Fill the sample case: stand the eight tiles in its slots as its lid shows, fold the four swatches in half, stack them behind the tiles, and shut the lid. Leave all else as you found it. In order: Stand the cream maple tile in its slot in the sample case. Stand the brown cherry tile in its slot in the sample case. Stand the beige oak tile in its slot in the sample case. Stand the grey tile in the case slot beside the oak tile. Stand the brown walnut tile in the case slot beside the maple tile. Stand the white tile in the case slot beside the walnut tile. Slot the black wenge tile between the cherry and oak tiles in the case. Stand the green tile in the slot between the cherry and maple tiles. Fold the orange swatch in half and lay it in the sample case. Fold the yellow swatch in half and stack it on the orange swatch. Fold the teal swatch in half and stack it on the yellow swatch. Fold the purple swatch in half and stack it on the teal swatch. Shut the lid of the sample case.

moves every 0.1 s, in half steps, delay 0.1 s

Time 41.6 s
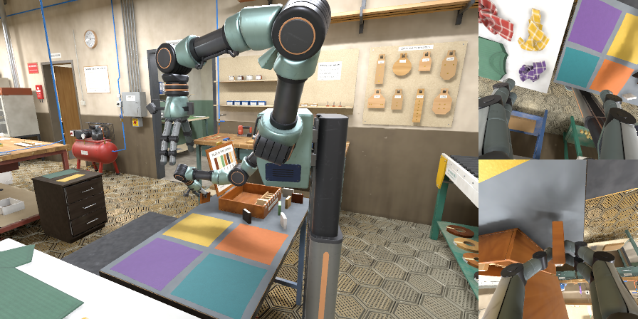C514 R446645610538577551420500560010t500486645i512514647m488514647e502598563 L462538422500600500519500598126t500575645i512426647m488426647e532470384

R483492434489496507500
R483492440492496506500
R489494461494498505500
hold
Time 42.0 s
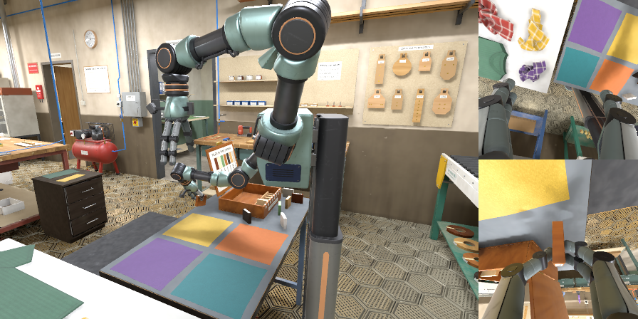C514 R443644598533582547418500558010t500486645i512514647m488514647e502599556 L462539422500600500519500598126t500575645i512426647m488426647e532470384

hold
hold
hold
R502498501
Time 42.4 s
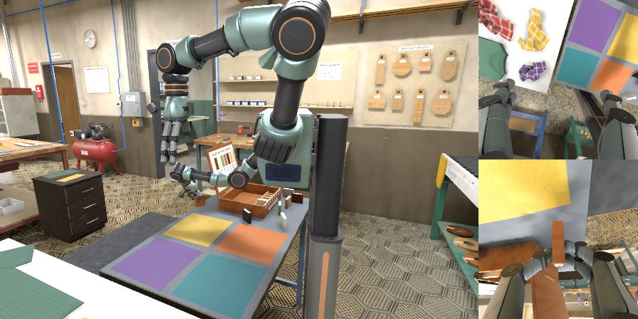C514 R443644598533582547418500558010t500486645i512514647m488514647e502599556 L462538422500600500519500598126t500575645i512426647m488426647e532470384

R502498501
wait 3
R501490503e497492501 L502492501e497492501
R502480501e497480501 L502480501e497480501
R502466501e497466501 L504466501e497466501
